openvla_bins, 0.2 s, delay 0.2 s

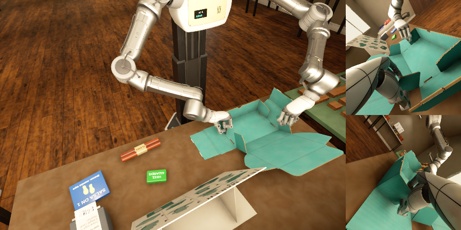R 264 77 985, 43 77 47, 87 -49 2, 0, tips 18 42 122, 21 56 124, 7 49 67, -11 46 61. L 536 39 938, 11 75 65, 92 -32 22, 19, tips 16 -26 122, 17 -75 124, 7 -47 80, -11 -44 71. Base. Camera 1595, -8 -71 -70

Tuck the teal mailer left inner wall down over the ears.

127 129 128 130 130 123 0 128 128 128 128 128 128 128 128 128 128 128 127 128 128 128 128 128 128 23 128 127 128 128 130 128 128 128 128 128 128 128 128 128 128
